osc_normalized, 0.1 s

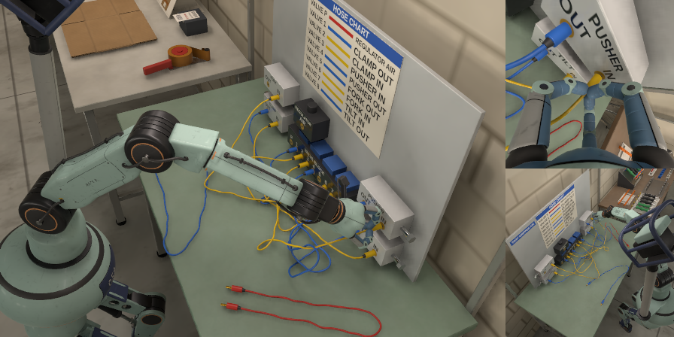R 750 -52 157, 70 22 -68, 58 -73 36, 1, tips 0 -11 133, 4 2 129, -10 5 134. Base. Camera 448 -811 1105, 1 72 -70, 100 -2 0

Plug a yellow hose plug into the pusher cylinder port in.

[0.001, -0.005, 0.000, 0.000, 0.000, 0.000, 1.00, 0.000, 0.000, 0.000, 0.000, 0.000, 0.000, 0.000, 0.000, 0.000, 0.000, 0.000, 0.000]
